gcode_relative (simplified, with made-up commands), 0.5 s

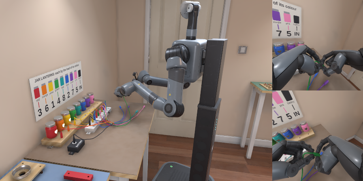R 496 90 108, 3 71 -71, 91 -31 -27, 3, tips 17 32 107, 25 58 109, 6 45 63, -14 43 56. L 491 112 131, 13 -72 -68, -99 -7 -12, 0, tips 25 -44 121, 25 -62 123, 6 -35 75, -12 -33 68. Base. Camera -283 1255 617, 48 -82 -31, -86 -50 1

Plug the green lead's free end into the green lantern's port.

T1 G91 G1 X0.0 Y0.0 Z0.0 A0.0 B0.0 C0.0 S7.1
T1 M100 (thumb) 0.0 -2.2 -0.1
T1 M100 (index) 0.1 2.6 -0.2
T1 M100 (middle) 0.0 -2.2 7.8
T1 M100 (ring) -0.1 -0.6 5.8
